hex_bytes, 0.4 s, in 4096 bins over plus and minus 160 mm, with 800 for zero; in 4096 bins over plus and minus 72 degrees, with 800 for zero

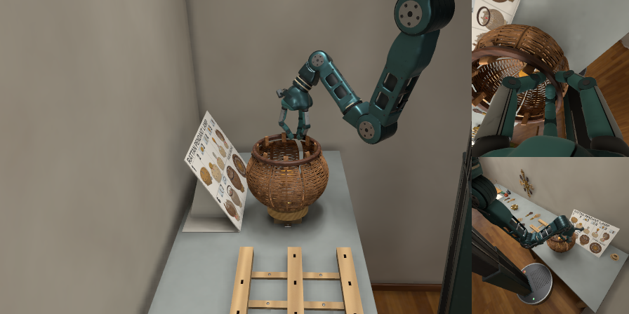R 155 595 1351, -4 100 -6, 100 4 4, 16, tips 0 -17 153, 16 9 154, -12 7 151. Base. Camera 855, -3 44 90, 100 7 0

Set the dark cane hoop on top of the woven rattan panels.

7E97F2727800800800DCC8007DA80680780F7FA7CC82B811800800800
